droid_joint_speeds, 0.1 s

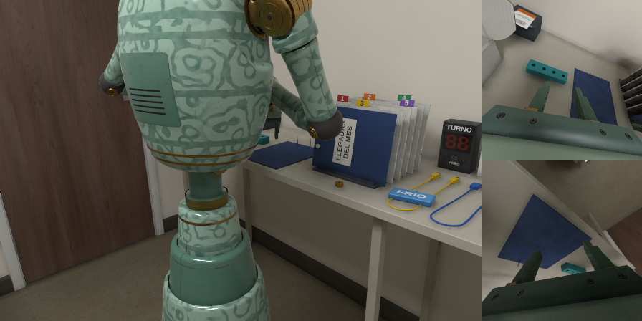R joints 27 12 -64 113 50 -107 63, 340 38 108, 32 28 -91, -67 74 0, 80. L joints -3 56 -24 126 25 -47 -115, 438 265 163, 78 -24 -58, -17 -97 17, 45. Torso joints 420. Base. Camera -669 -707 437, 72 61 -32, 64 -77 -5

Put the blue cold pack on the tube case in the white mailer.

[0.01, -0.02, 0.00, -0.02, 0.00, -0.01, 0.00, 0.27, 0.00, 0.01, 0.00, -0.02, 0.01, 0.03, -0.01, 0.59, 0.000, 0.000, 0.000, 0.00]
